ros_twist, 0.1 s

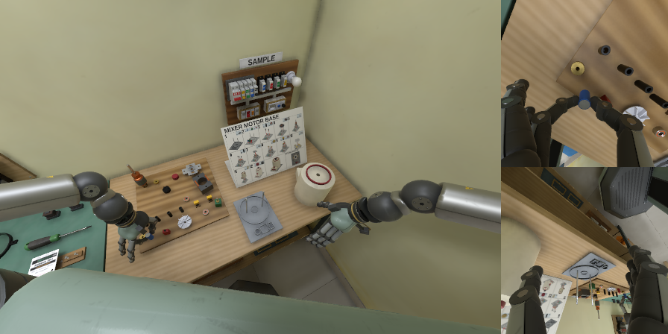R 399 -206 947, 12 46 -88, -97 26 0, 126, tips 0 -75 145, 23 74 147, 0 74 147, -23 74 146. L 299 420 890, -2 2 -100, 91 -41 -2, 13, tips 0 16 144, 23 -87 140, 0 -14 146, -23 -85 142. Base. Head 7 51. Camera 129 9 1568, 62 7 -78, 11 -99 0

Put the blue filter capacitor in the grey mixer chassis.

right_twist: {linear: {x: 0.000, y: 0.000, z: 0.000}, angular: {x: 0.00, y: 0.00, z: 0.00}}
right_gripper: {position: 0.126}
right_thumb: {thumb_x: 0.000, thumb_y: 0.000, thumb_z: 0.000}
right_index: {index_x: 0.000, index_y: 0.000, index_z: 0.000}
right_middle: {middle_x: 0.000, middle_y: 0.000, middle_z: 0.000}
right_ring: {ring_x: 0.000, ring_y: 0.000, ring_z: 0.000}
left_twist: {linear: {x: 0.003, y: -0.002, z: 0.004}, angular: {x: 0.00, y: 0.00, z: 0.00}}
left_gripper: {position: 0.000}
left_thumb: {thumb_x: 0.000, thumb_y: 0.000, thumb_z: 0.000}
left_index: {index_x: 0.000, index_y: 0.019, index_z: 0.010}
left_middle: {middle_x: 0.000, middle_y: 0.000, middle_z: 0.000}
left_ring: {ring_x: 0.000, ring_y: 0.012, ring_z: 0.003}
cmd_vel: {linear: {x: 0.000, y: 0.000}, angular: {z: 0.00}}
head: {pan: 0.00, tilt: 0.00}
